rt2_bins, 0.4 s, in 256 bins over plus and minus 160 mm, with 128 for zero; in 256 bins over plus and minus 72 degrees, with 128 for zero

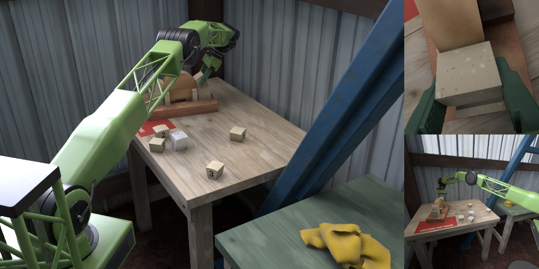R 1106 0 123, -29 46 -84, 85 52 0, 50. Base. Camera -512 -571 815, 82 29 -49, 31 -95 -4

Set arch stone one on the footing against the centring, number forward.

0 128 128 128 128 128 128 81 128 128 128
